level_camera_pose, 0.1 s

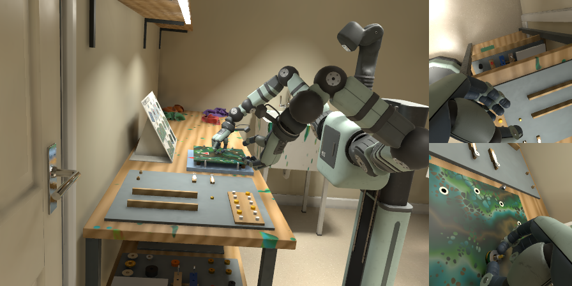R 63 451 1613, 0 100 0, -74 0 -67, 6, tips 15 25 91, 15 50 92, 6 37 55, -8 34 49. L 102 232 873, -61 24 76, -15 -97 19, 25, tips 12 -21 105, 18 -58 106, 4 -58 106, -10 -58 102. Base. Camera 500, 2 24 97, 100 -9 0
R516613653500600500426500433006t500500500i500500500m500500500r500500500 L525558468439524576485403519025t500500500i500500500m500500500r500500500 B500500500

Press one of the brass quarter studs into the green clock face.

R516613654500600500403500476000t501509496i501492496m500500498r500500499
